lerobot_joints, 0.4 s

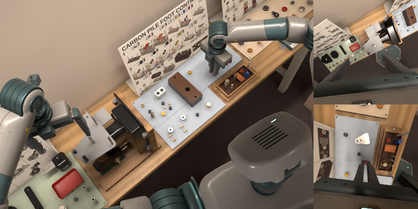R joints 84 32 -92 100 -96 86 -42, 606 -140 31, 0 0 -100, -94 -34 0, 12. L joints 163 73 -123 117 -55 115 -134, 362 451 400, 0 0 -100, 0 -100 0, 128. Torso joints 616. Base. Camera -54 238 1260, 44 -7 -90, -33 -94 -9
{"right_j1.pos": 83.8, "right_j2.pos": 32.2, "right_j3.pos": -92.1, "right_j4.pos": 99.9, "right_j5.pos": -96.2, "right_j6.pos": 85.6, "right_j7.pos": -42.0, "right_grip.pos": 9, "left_j1.pos": 163.0, "left_j2.pos": 73.5, "left_j3.pos": -122.6, "left_j4.pos": 116.7, "left_j5.pos": -55.0, "left_j6.pos": 115.2, "left_j7.pos": -134.4, "left_grip.pos": 100, "t1.pos": 616.2, "forward.pos": 0.0, "left.pos": 0.0, "turn_left.pos": 0.0}

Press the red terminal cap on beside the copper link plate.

{"right_j1.pos": 85.3, "right_j2.pos": 43.5, "right_j3.pos": -90.9, "right_j4.pos": 107.1, "right_j5.pos": -94.5, "right_j6.pos": 87.1, "right_j7.pos": -46.3, "right_grip.pos": 0, "left_j1.pos": 163.0, "left_j2.pos": 73.5, "left_j3.pos": -122.6, "left_j4.pos": 116.7, "left_j5.pos": -55.0, "left_j6.pos": 115.2, "left_j7.pos": -134.5, "left_grip.pos": 100, "t1.pos": 616.1, "forward.pos": 0.0, "left.pos": 0.0, "turn_left.pos": 0.0}
